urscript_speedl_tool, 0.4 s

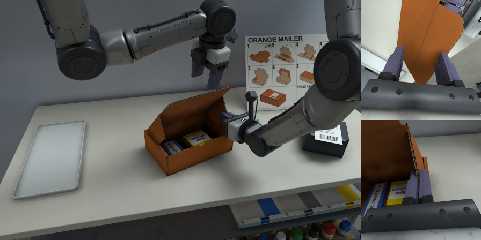R 140 474 745, -49 14 86, 87 1 50, 2. L 68 321 716, -10 98 15, 60 18 -78, 58. Base. Camera 587, 0 54 84, 100 1 0

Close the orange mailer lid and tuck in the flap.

speedl(in_tool([0.000, 0.000, 0.000, 0.00, 0.00, 0.00]), a=5) # right
rq_move(254) # right
speedl(in_tool([0.042, -0.016, 0.008, 0.04, 0.02, 0.23]), a=5) # left
rq_move(98) # left
set_base([0.000, 0.000, 0.000])
